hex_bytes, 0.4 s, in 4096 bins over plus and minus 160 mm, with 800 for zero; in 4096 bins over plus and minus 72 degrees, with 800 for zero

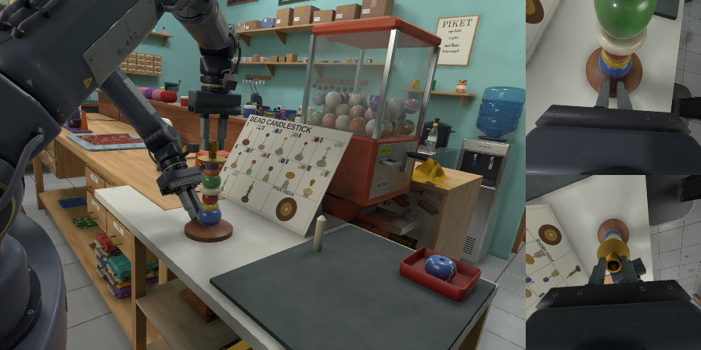R -105 136 743, 0 100 0, -85 0 -52, 28. L -142 321 771, 53 76 -39, -59 0 -80, 13. Base. Camera 355, 2 26 97, 100 -9 0

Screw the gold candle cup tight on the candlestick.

7FB80580F8077F5D23D8E800800800800800800E26800800800
